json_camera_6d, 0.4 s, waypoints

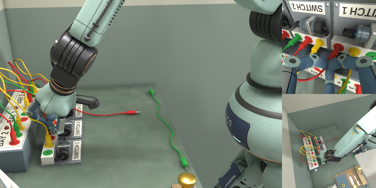R -245 78 821, -43 64 64, -37 52 -77, 1, tips 0 -10 133, 6 3 130, -7 6 133. Base. Camera 483, 0 -91 -42
{"arm": {"position": [-0.245, 0.078, 0.821], "rotation": [0.824, 0.566, -0.013, -0.373, 0.525, -0.765], "gripper": 0.001, "thumb": [0.000, -0.010, 0.133], "index": [0.006, 0.003, 0.130], "middle": [-0.007, 0.006, 0.133]}, "base": [0.000, 0.000, 0.000]}

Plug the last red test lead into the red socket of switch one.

{"arm": {"position": [-0.238, 0.084, 0.817], "rotation": [0.860, 0.504, -0.083, -0.363, 0.489, -0.793], "gripper": 0.000, "thumb": [0.000, -0.002, 0.127], "index": [-0.001, 0.000, 0.125], "middle": [0.004, -0.002, 0.124]}, "base": [0.000, 0.000, 0.000]}
